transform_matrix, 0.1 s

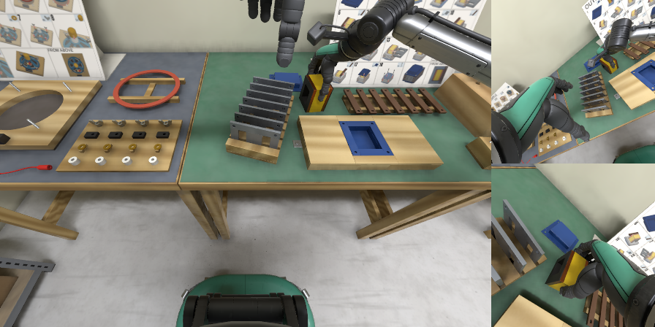R 655 -202 59, 1 0 -100, 99 12 1, 67, tips 15 4 124, 21 86 125, 4 86 125, -13 86 122, -28 87 109. L 429 -39 280, 0 0 -100, -100 0 0, 96, tips 15 12 123, 21 -106 124, 4 -106 125, -13 -107 122, -28 -104 102. Base. Head 0 42. Camera 183 0 365, 56 0 -83, 0 -100 0
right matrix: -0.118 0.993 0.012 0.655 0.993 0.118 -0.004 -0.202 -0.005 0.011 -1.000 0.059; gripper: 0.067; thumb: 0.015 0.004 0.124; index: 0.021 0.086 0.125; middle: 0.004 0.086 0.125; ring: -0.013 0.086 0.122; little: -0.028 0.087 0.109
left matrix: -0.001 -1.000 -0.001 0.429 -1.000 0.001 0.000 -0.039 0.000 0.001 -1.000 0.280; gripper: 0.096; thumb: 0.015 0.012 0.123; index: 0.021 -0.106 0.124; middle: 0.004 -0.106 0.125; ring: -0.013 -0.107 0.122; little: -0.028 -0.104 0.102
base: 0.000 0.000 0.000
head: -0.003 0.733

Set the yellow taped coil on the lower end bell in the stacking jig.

right matrix: -0.117 0.993 0.013 0.654 0.993 0.117 -0.004 -0.203 -0.005 0.012 -1.000 0.070; gripper: 0.052; thumb: 0.016 0.036 0.121; index: 0.021 0.069 0.124; middle: 0.004 0.077 0.124; ring: -0.012 0.082 0.122; little: -0.028 0.086 0.109
